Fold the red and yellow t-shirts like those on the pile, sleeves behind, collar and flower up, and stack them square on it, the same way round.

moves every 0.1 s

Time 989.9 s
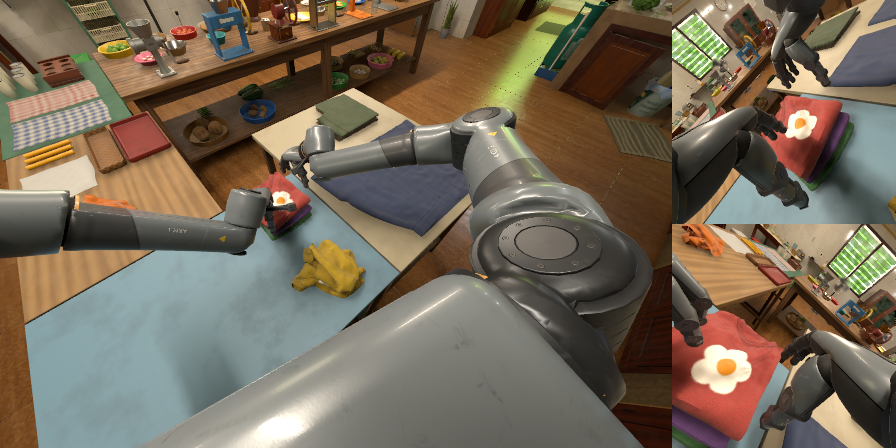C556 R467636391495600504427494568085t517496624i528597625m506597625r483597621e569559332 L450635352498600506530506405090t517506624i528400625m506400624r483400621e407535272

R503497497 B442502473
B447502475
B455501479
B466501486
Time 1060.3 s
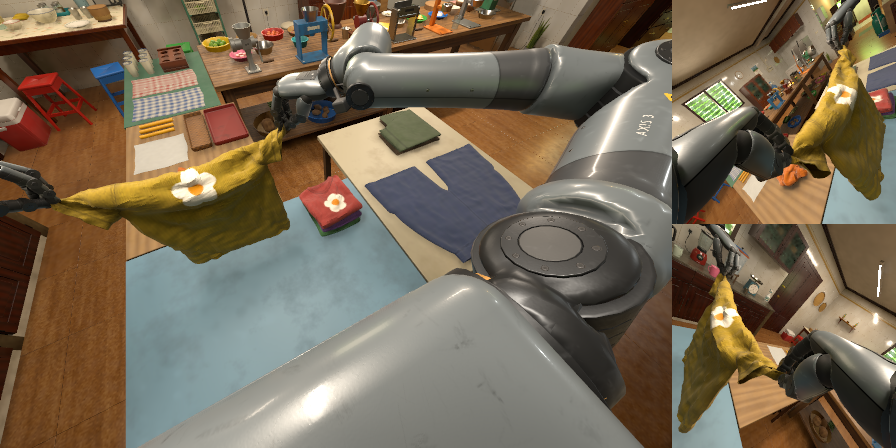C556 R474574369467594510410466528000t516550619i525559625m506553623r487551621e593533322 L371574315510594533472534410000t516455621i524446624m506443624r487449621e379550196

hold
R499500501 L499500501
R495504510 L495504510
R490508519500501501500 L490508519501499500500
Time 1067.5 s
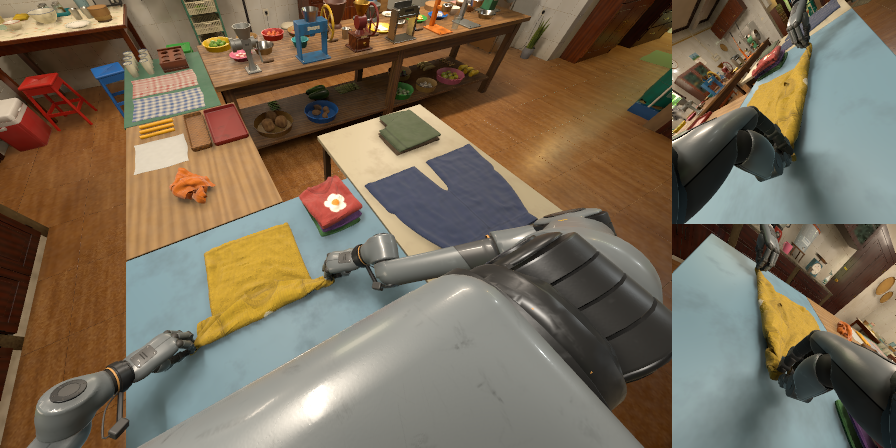C556 R500674317490599501401490508000t516550619i525559625m506553623r487551621e602581301 L398674264506599509450510414000t516455621i524446624m506443624r487449621e399580172

hold
L500500500
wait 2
L500500500
hold
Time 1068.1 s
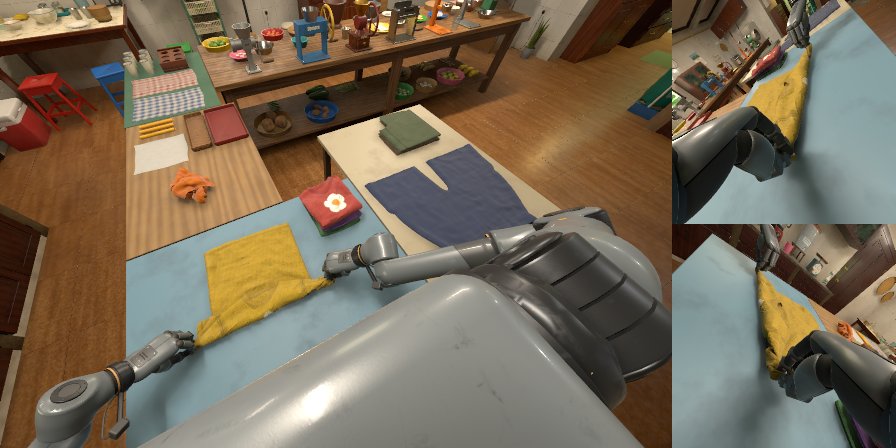C556 R500674317490600500401490508000t516550619i525559625m506553623r487551621e602581301 L398674264506599509450510414000t516455621i524446624m506443624r487449621e400580172

hold
R500504499 L501503500
R501507497 L502506499
R501508496 L502508499
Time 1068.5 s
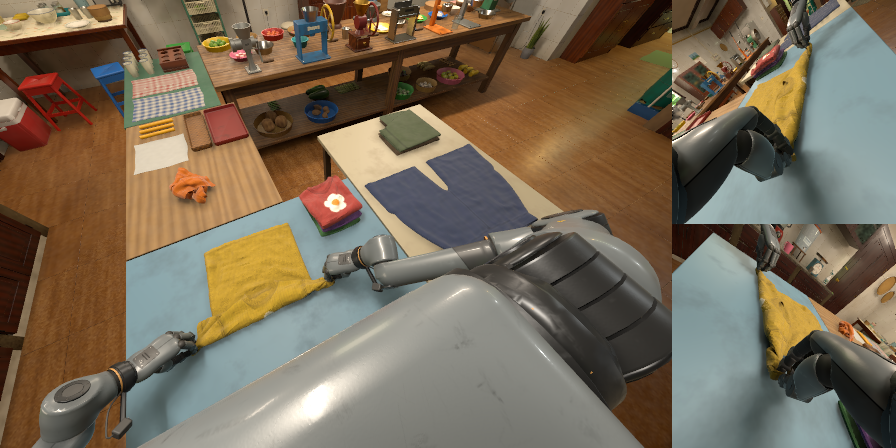C556 R501676317490600500401490508000t516550619i525559625m506553623r487551621e602582300 L398676264506599509450510414000t516455621i524446624m506443624r487449621e400581172

R501507497 L502507498t505476488
R501504499t503512494i499485494m500497498r500502500 L501504498t504483492i499512495m500507497r500499500
R502501500t502497501i499493498m500502500r499505500 L499501499t502498499i500502499m500502499r500495500
Rt501485504i500501500m500507502r499507500 L498499499t501510502i501494500m500497500r499493500
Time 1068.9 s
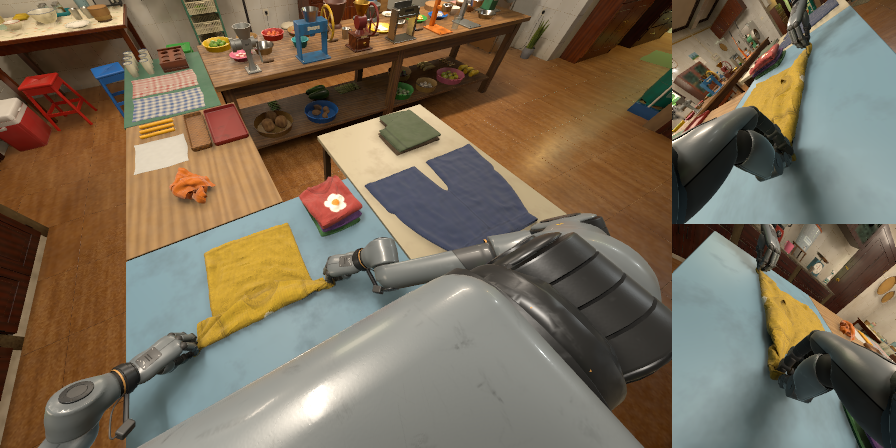C556 R501678316490600500401490508000t516549620i525559625m506554623r487554621e602583299 L398677263506599509450510414000t516456621i524446624m506443624r487446621e401582172

R502499501t501484505i500501500m500505502r499506500 L498499499t501511503i500495501m500498501r499493500
Rt501480504i500504500m500508501r499508500 Lt500515503i501491501m500493501r499492500
R501499500t500491501i500502500m500503500r500503500 L499500499t500507502i500496501m500497501r500495500
R501500500t500493500i501505500m500506500r499506500 L499499499t500506500i501494500m500494500r499494500
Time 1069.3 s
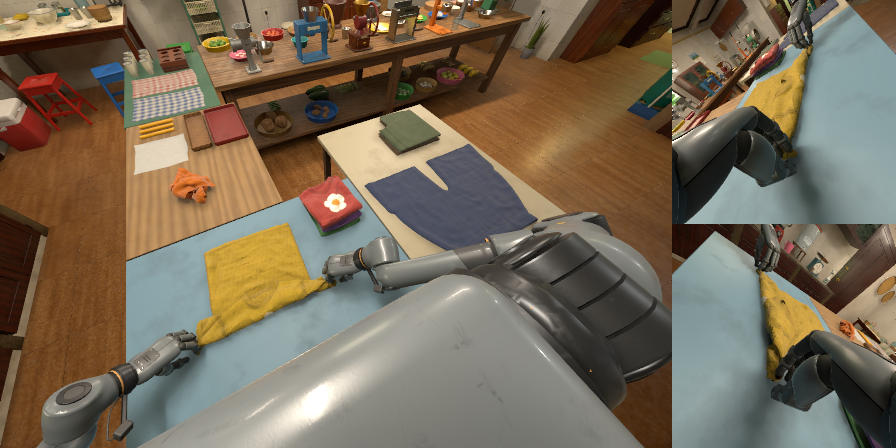C556 R502677316490600500401490508015t517530624i525562625m506562624r486562621e602582299 L398677263506599509450510414015t517469624i525438625m506438625r486438621e401582172

R502500501t500500499i500501500m500502500r500502500 L498499499t500501500i500499500m500499500r500498500
R502499501t500496500i501506500m500506500r499506500 Lt500505500i501494500m500494500r499494500
R502498501t500499500i500502500m500502500r500502500 L499499499t500501500i500499500m500499500r500499500
R501492501500503500500t500496500i500505500m500505500r500505500 L498492499500498500500t500505500i500495500m500495500r500495500
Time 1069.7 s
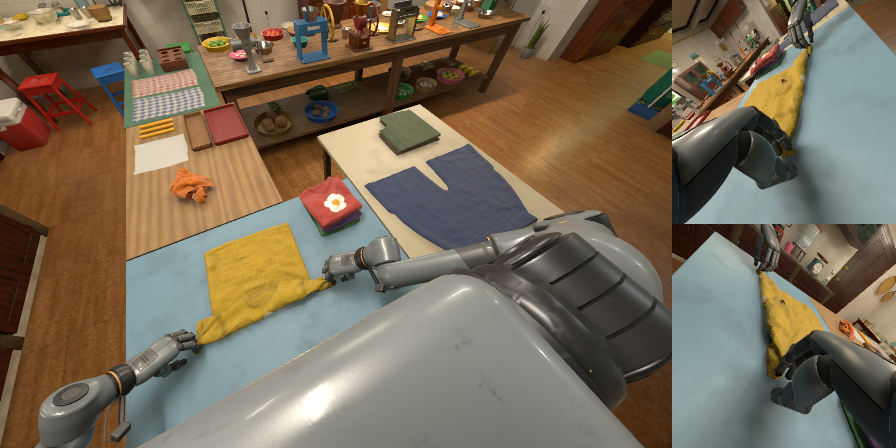C556 R503676317490600500401490508022t517527624i525566625m506566624r486566621e603581299 L397676262506599509450510414022t517472624i525434625m506434625r486434621e401582171

R501485502500505500500i500502500m500502500r500502500 L498485500500495500500t500501500i500499500m500499500r500499500
R502483502500506500500t500496500i500504500m500503500r500504500 L498483501500494500500t500504500i500496500m500496500r500496500
R501483502500506500500i500502500r500502500 L498483501500494500500t500501500i500499500m500499500r500499500
R500483502500506500500t500497500i500503500m500503500r500503500 L498483501500494500500t500503500i500497500m500497500r500497500
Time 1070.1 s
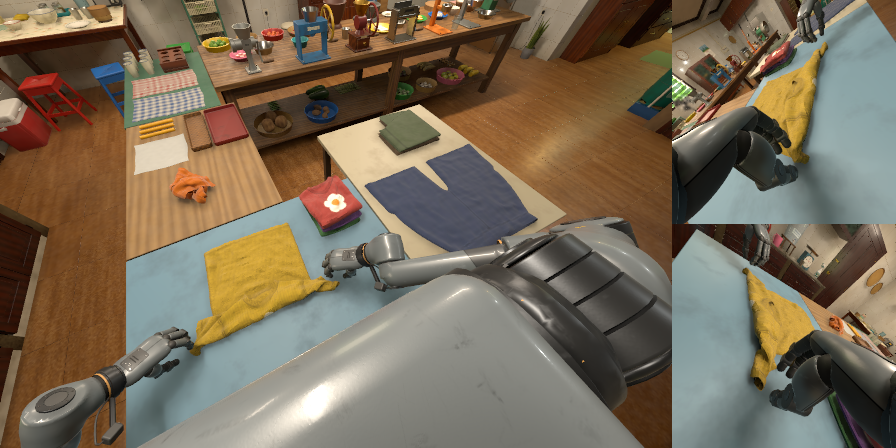C556 R503669318490600501402490517029t517524624i526570625m506569624r485570621e606580295 L396669263505599509458510410028t517475624i526431625m506431625r485431621e399576169

R498483502501506500500m500502500 L499484502500494500500
R490490501500506500500t500499500i500501500r500501500 L504490508500494500500
R481497499500506500500 L510496515500493500500
R476500499500507500500 L513500518500493500500
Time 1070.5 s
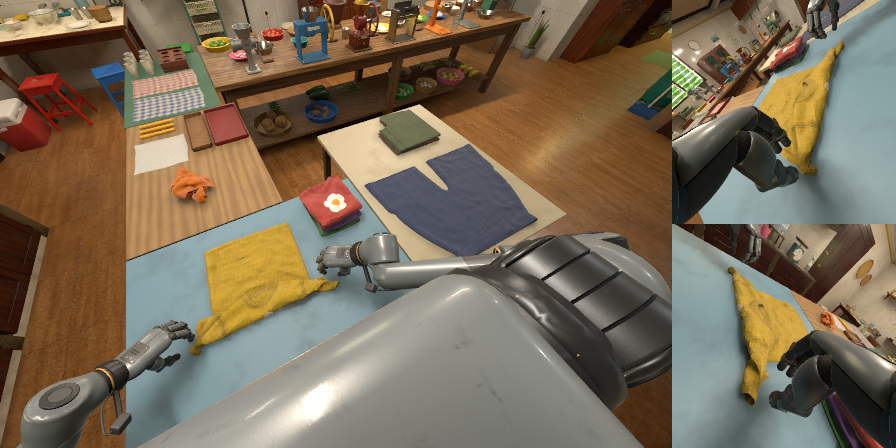C556 R497665318490599502404490526032t517522624i526571625m506571625r485571621e605584291 L399665267504599509468510406031t517477624i526429625m506429625r485429621e397572169

R476500499500507499500 L514500518500494500500t500501500
R476500499500506499500 L514500518499494500500e487497515
R476500498500506500500 L514500518499494500500e484494520
R476500498500507500500 L514500518499494500500e479488527
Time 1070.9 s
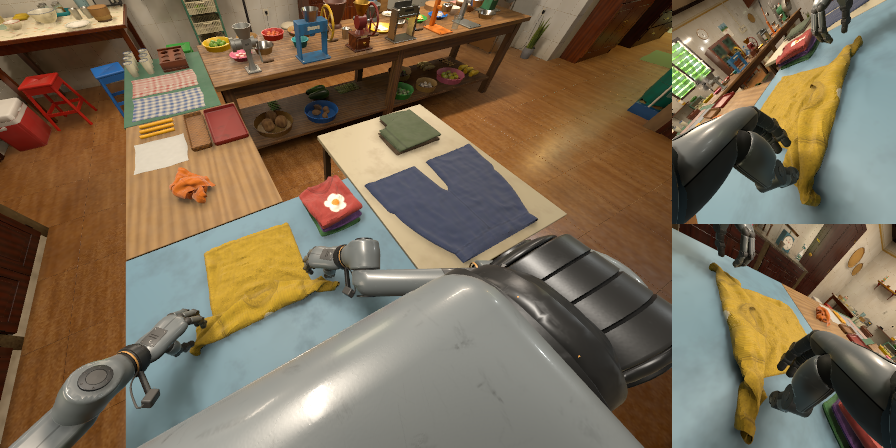C556 R487665317491600503407491536032t517522624i526571625m506571625r485571621e598596287 L405665275503600508477509403032t517478624i526429625m506429625r485429621e391570176

R477500498500507500500 L515499517500494500500e477484533
R480500499500505500500 L514499515500495499500e490498518
R482499499500504500500 L511499513500495499500e506517499
R483499498500505500500i500501500 L509501511499494500500i500499500m500499500r500499500e513526492
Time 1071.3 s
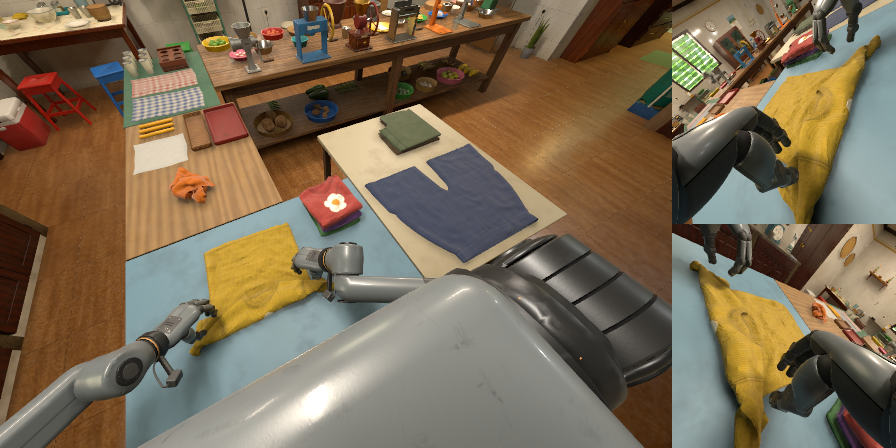C556 R478665317492600503410492544032t517522624i526571625m506571625r485571621e590604283 L410665281502600509485509402032t517478624i526429625m506429625r485429621e387570183

R481499497500506499500e481514496 L510500513499494501500e518532492
R478500498500506499500 L511499517499494501500e527541491
R476500500500506500500r500501500 L512500519499493500500e535547491
R477501499500507500500 L512500518499493500500e540546495
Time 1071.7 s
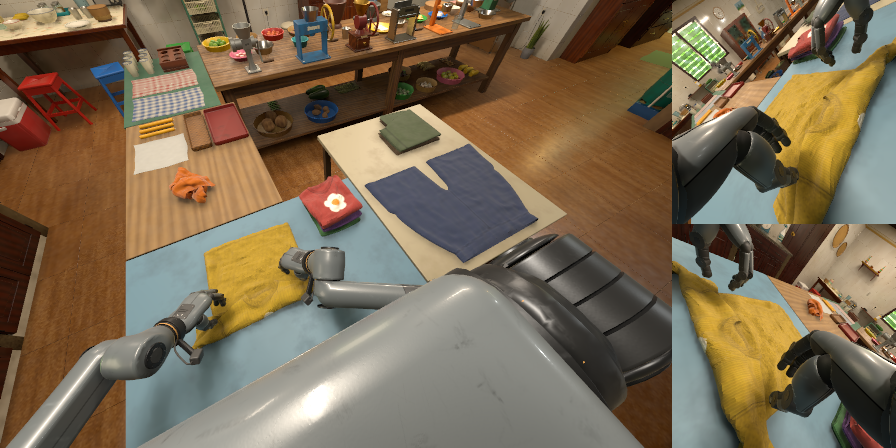C556 R468665316493600504415492552033t517522624i526572625m506571625r485572621e580611282 L416665289502600507494507400033t517478624i526428625m506428625r485428621e398587179

R477500498500507500500 L513499517500493501500e541542499
R476499498500506500500t500499500m500501500 L513499517500493501500t500501500e541537504
R476500498500506500500 L513499518500493501500e541534508
R479500499500506499500 L512500516499494500500e537527510
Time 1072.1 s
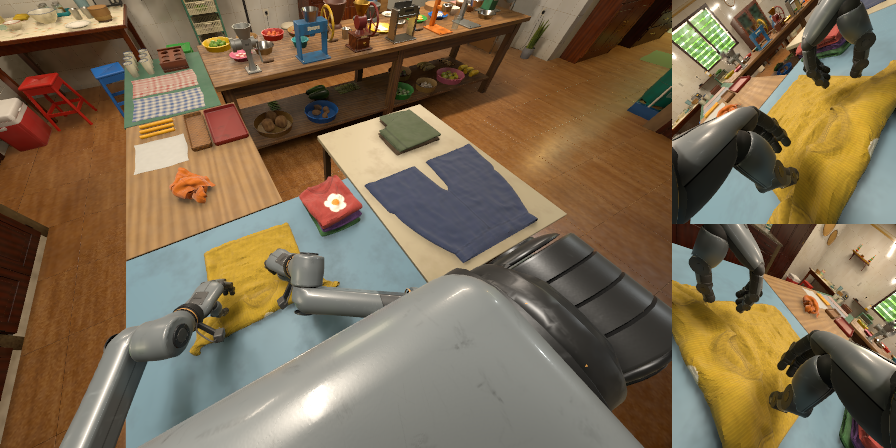C556 R457665315494600504421493560034t517522624i526572625m506572625r485572621e568616279 L421665297500600507505507400034t517478624i526428625m506428625r485428621e416604181

R487500499 L507500509e522515507
Le506504502
L501499500501500501500
R501499500
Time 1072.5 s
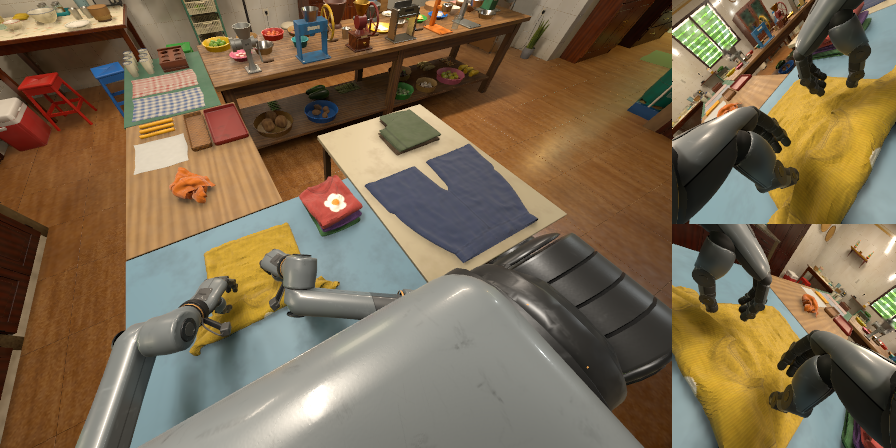C556 R455665315495600504422494562034t517522624i526572625m506572625r485572621e565617278 L422665298500600507507507400034t517478624i526428625m506428625r485428621e422608183

hold
R500501501 L500501501500501500500
R498506501 L501506503499503500500
R495510502499499500500i500499500r500499500 L502510505499505500500e500504508
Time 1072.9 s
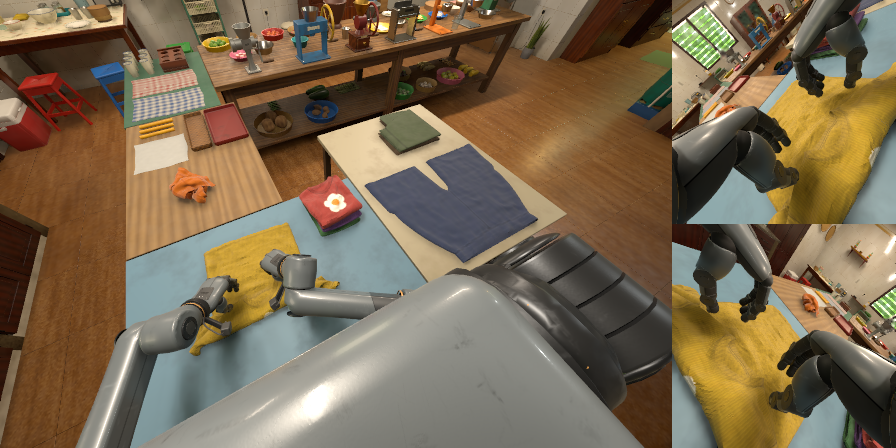C556 R455667315495600504421494561034t517522624i526572625m506572625r485572621e564617278 L423667299500600506503506400034t517478624i526428625m506428625r485428621e421608184

R494511502499498499500 L502511506499505500500e503505509
R495511503t500501500 L503511506499505500500t500499500m500501500r500501500e502505509
R495511502499498499500m500499500 L503511506499506500500e501505510
R495511502 L503511505499506500500e502504510
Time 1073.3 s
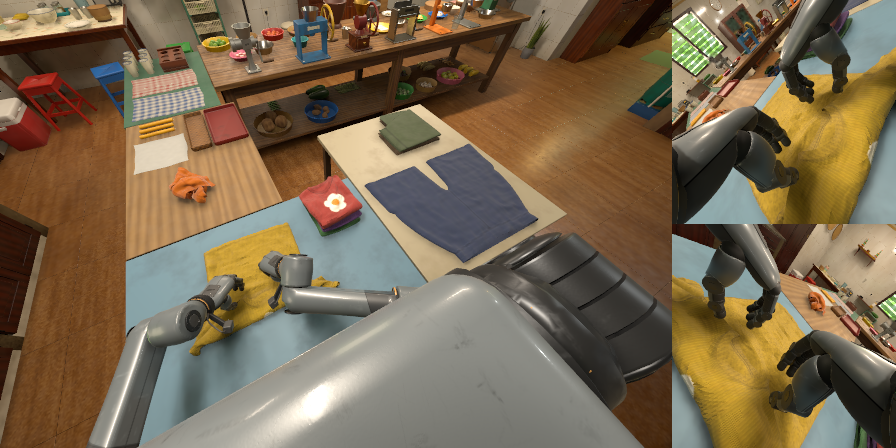C556 R452672316497600502419496559033t517522624i526571625m506572625r485571621e561617280 L424672301500600504495504400033t517478624i526428625m506429625r485429621e422610188

R495511502500498499500 L503511505499506500500e502504510
R495510502 L502511505499505500500e502504509
R497509501499499500500 L501509503
R499508500 L501507501500501500500
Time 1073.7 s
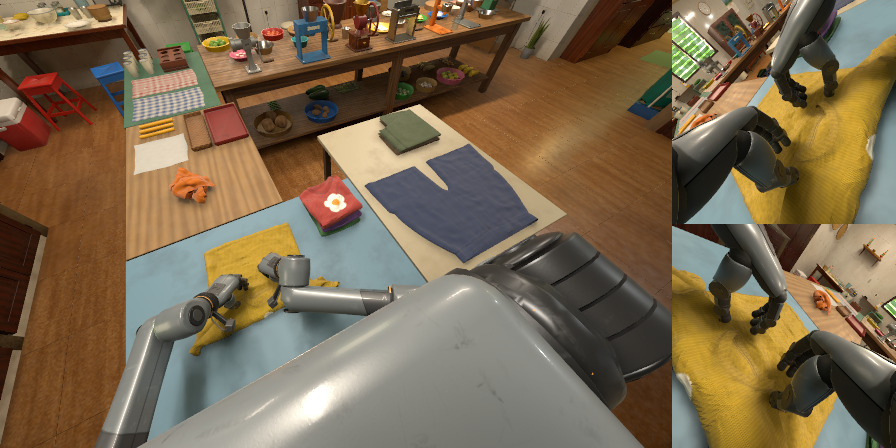C556 R451677317497600501418497558032t517522624i526571625m506571625r485571621e559618281 L425676303500600503489503401033t517478624i526428625m506429625r485429621e423612191

R500507500 L501506500
R501507500 L500507499
R500507500 L500507499
R500507500 L500506500
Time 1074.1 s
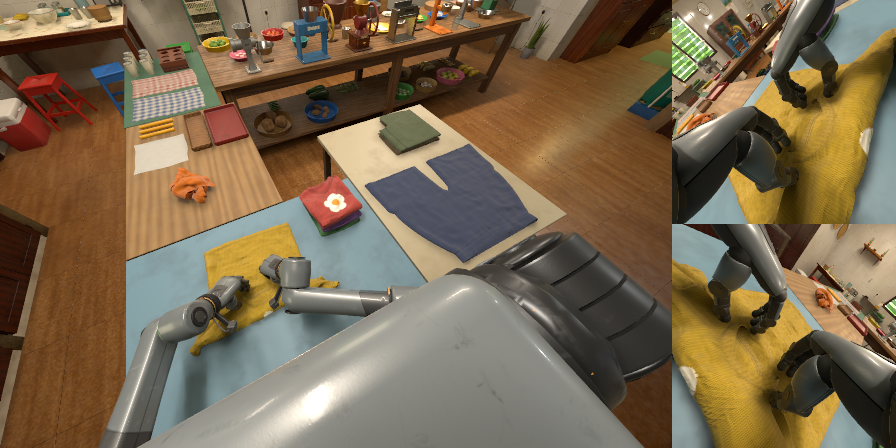C556 R451680317497600501418497558032t517522624i526571625m506571625r485571621e558618281 L425679303501600503489503401033t517478624i526428625m506429625r485429621e423612192

hold
L500502500
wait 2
Rt500502500i500498500m500498500r500498500 Lt501498500i500503500m500502500r500502500
R501501500t501506499i500497499r501494500 L500502499t501492498i500504499m500503499r501506500
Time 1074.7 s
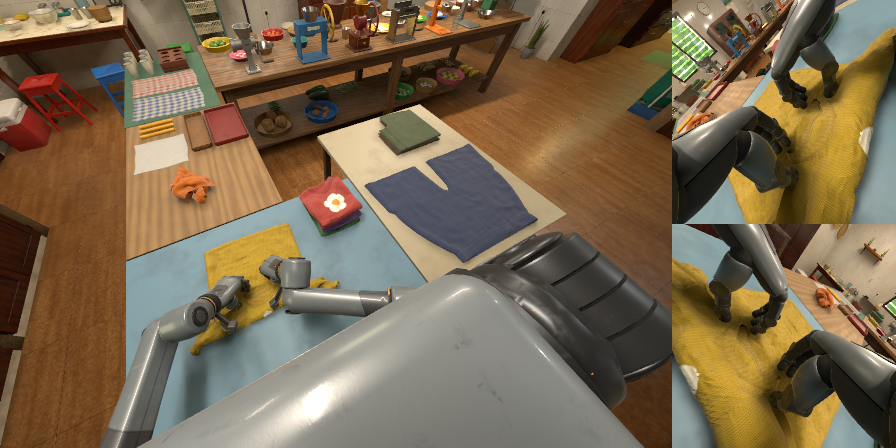C556 R451680317497600501418497558031t517523623i526570625m506570625r485570621e558618281 L425679303500600503489503401031t516478624i526430625m506430625r485430621e423612193

Rt502518496i499490498m500495499 L500502498t502480495i499510498m500506498
R501501499t503529491i499484496m500492498r500495500 Lt503470490i499515496m500509497r500505500
R501501499t503529489i499484495m500491497r500497500 L499501499t503472489i499516495m500509497
Rt502520491i499487496m500491497r500496500 L499500499t502481492i499512496m500508498r500504500
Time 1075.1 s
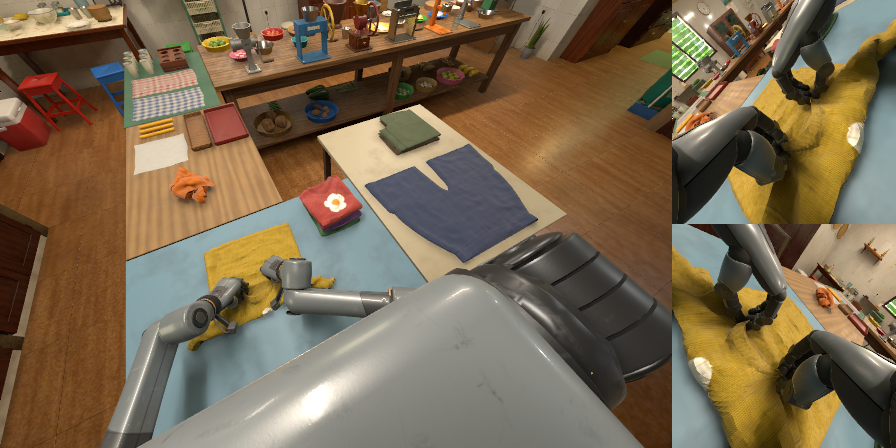C556 R451680316497600501418497558000t518545618i525560622m506562622r486564621e558618281 L425680302501600503489503401000t518454617i525440622m506440622r486436621e424612192

R501500499t502514494i499488496m500493498r500495500 L500499498i499511497m500506499r500504500
Lt502487495i499512496r500504500
R501500499t503514494i499486495m500496500r500496500 L500500499t503486494i499514495m500504499r500504500
R501500500t503514494i499484495m500496500r500496500 Lt503486494i499515495m500504500r500504500
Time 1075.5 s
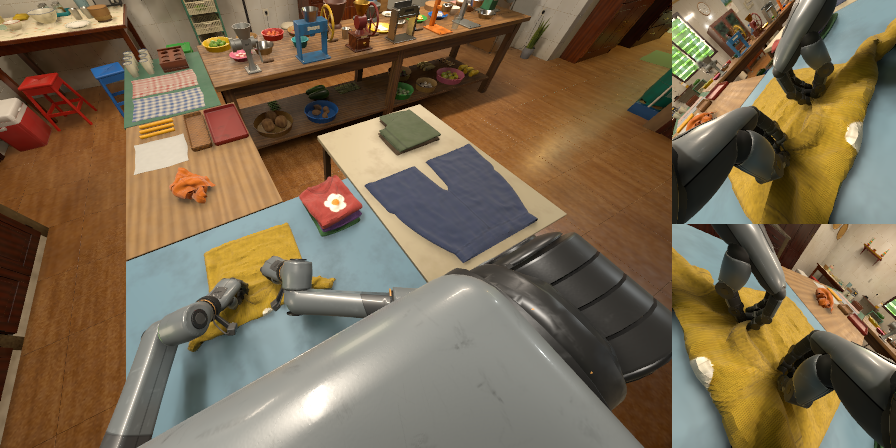C556 R452680316497600501418497558000t518547618i525561623m506556622r486559621e559618280 L425680302501600503489503401000t517452618i525439623m506444621r486441621e424612191

R502500500t503515493 L499500498t503486493i499516494r500504500
R502500499t503516493i499482494m500496499r500497500 Lt503485493i499517494m500503499
Rt503517492i498481493m500496499r500497500 L500500499t503484493i498518494m500504499r500503500
Rm500496499 L500501499t503484492
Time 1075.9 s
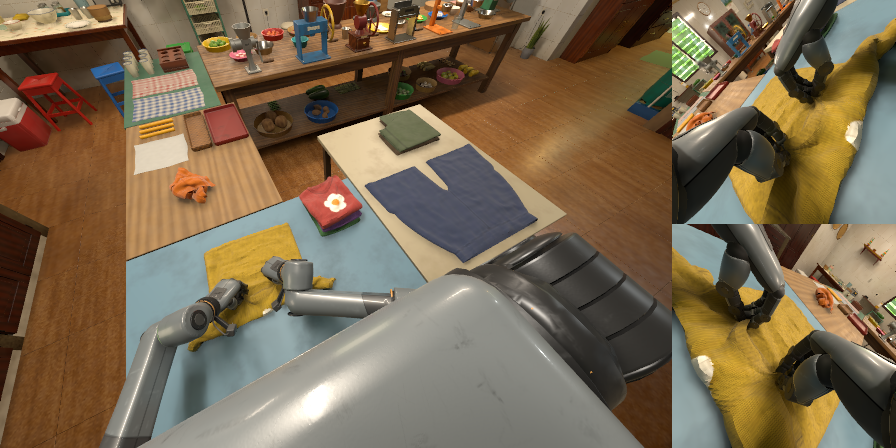C556 R452680316497600501418497558000t517548618i525560625m506553621r487555621e559618280 L424680301501600503489503401000t517452619i525439624m506447621r487444621e424612191

R501501500t504517491i498480492m500496499r500498500 L500501498t503483492i498519493
R501501499t504517491r500498500 Lt504482491i498520492m500504499r500502500
R501500499t504518491 L500500499
Ri498479492m500497499 Lt504482491i498521492r500502500
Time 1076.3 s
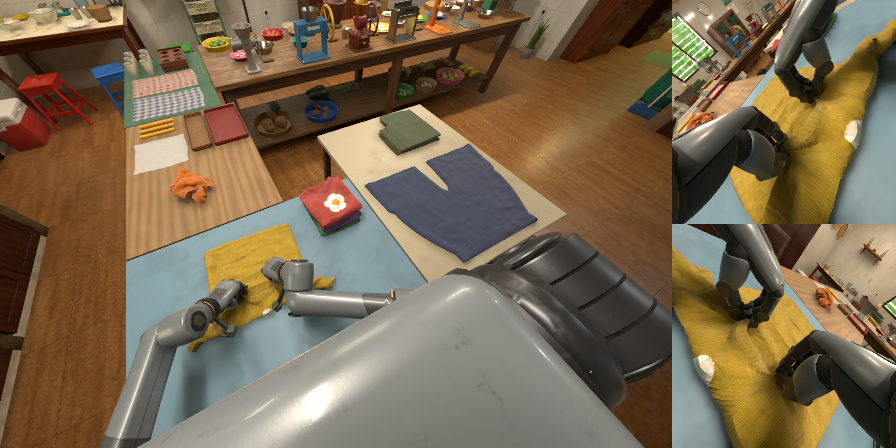C556 R453680316497600501418497558000t516549619i525561625m506552622r487553621e560618280 L424680301501600503489503401000t517452619i525439625m506449622r487447621e424612190

hold
Rt504518491r500499500
Ri498478491m500496498 Lt504481490i498522492m500503499r500501500
Rt504519490
Rr500499500 Li498522491m500504498
R501496499501500501500 L501496499501500500500t504479489i498522491r500501500
R502492497502500502500 L502492497503500499500
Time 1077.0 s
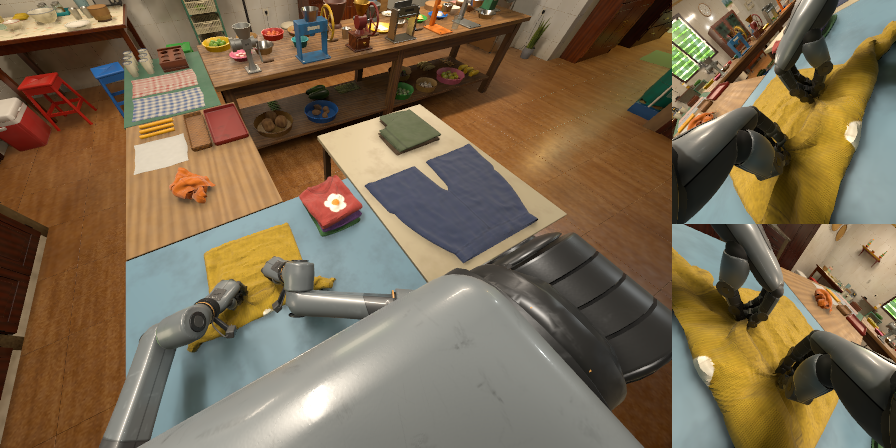C556 R453679315496600502418496558000t516549619i525560625m506552622r487552621e560618279 L425679300501600505489505401000t517452620i525439625m506450622r487448621e424611189

R502489496502500503500 L502489496504500499500
R502488495502500503500 L502489496503500500500m500504498
R503489493503500503500 L504489494504500500500i498523490r500501500
R504489491503500504500 L505489492505500499500
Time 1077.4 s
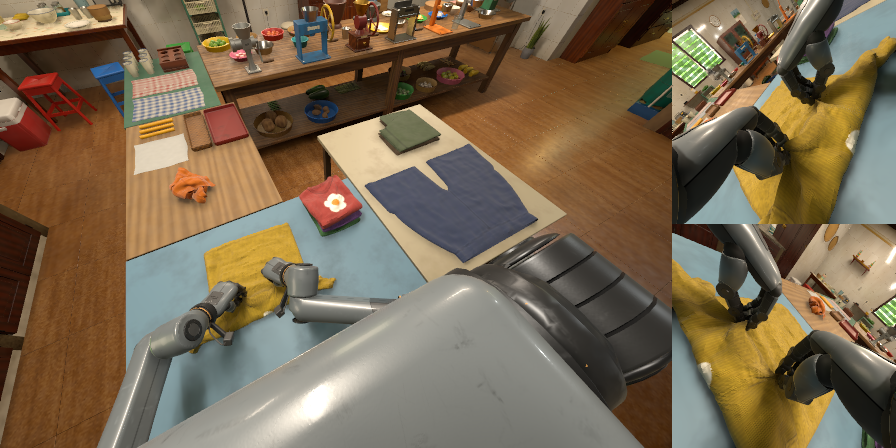C556 R454674313491599506419489557000t516549619i525560625m506552622r487552621e564618276 L426674298501599511489511401000t517452620i525439626m506450622r487449621e425610185

R505489490503500505500 L505489490505500499500
R505489489503500504500 L506488490505500499500e500492483
R505489489503500504500 L506488490505500499500e500491483
R504489490503500504500 L505490491505500500500e501491485
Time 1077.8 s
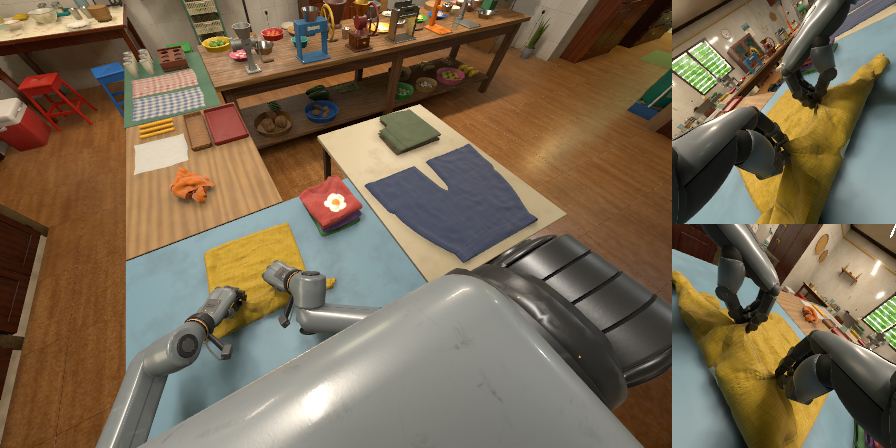C556 R456669308485598511420481557000t516549619i525560625m506552622r487552621e569617271 L429669294503598518489518402000t517452620i525439626m506450622r487450621e425606177

R503494494502500503500 L503494494503500500500
hold
hold
hold
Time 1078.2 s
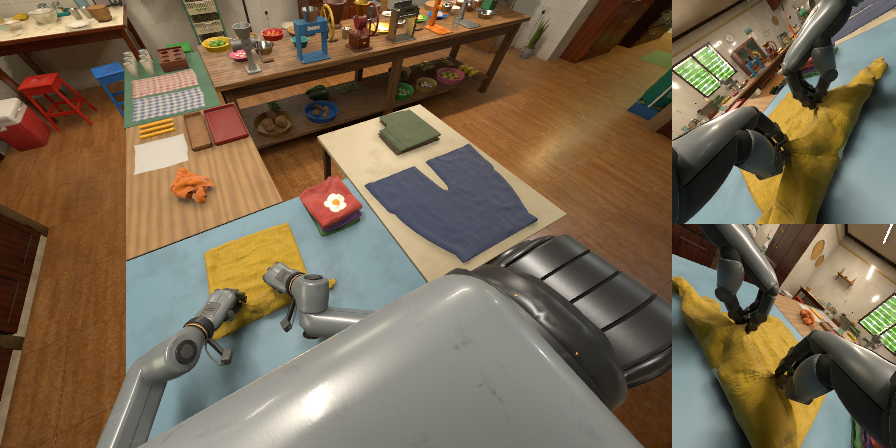C556 R456668307483598512420479556000t516549619i525560625m506552622r487552621e571617268 L429668293503598520489520403000t517452620i525439626m506450622r487450621e426605175

R500500500
R501499499 L500499499501500500500
R503495493500498501500 L502495493502501500500
R506490487501496502500 L505491487502502500500
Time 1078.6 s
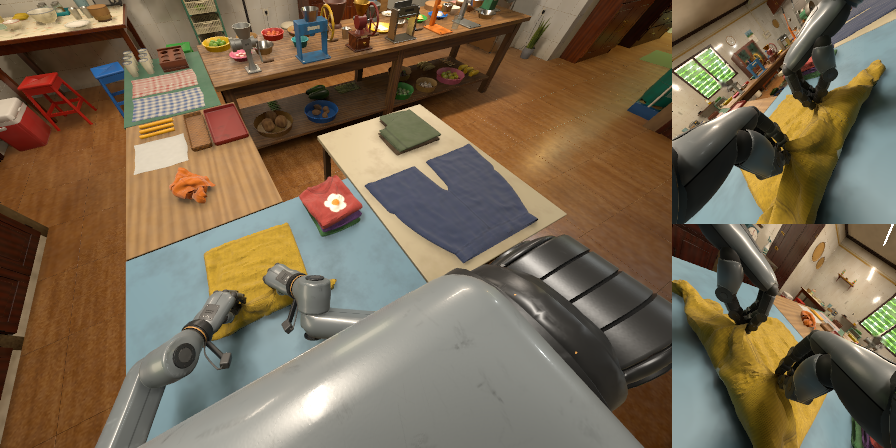C556 R457667305482598512419478555000t516549619i525560625m506552622r487552621e572616268 L430666291503598522488522403000t517452620i525439626m506450622r487450621e425604173

R508488484502495502500 L507489484503503499500
R507488483502494502500e516494500 L507488483503503499500
R507488484501494503500e516494500 L506488484503503499500
R507489485501495503500e515493497 L506490484503503500500e489480486
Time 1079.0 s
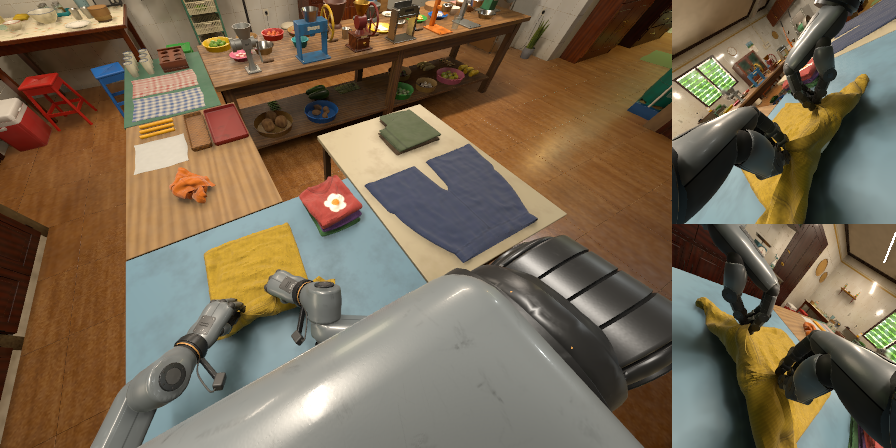C556 R460661298477596513416474547000t516549619i525560625m506552622r487552621e579613267 L433661284505596526484527405000t517452620i525439626m506450622r487450621e423597166

R508495483502497503500e513494489 L507495483503502500500
R509501481 L509501482503501499500
R510504481501500502500 L511504481503500499500
R510505482501500503500 L510504482503500499500e488481493
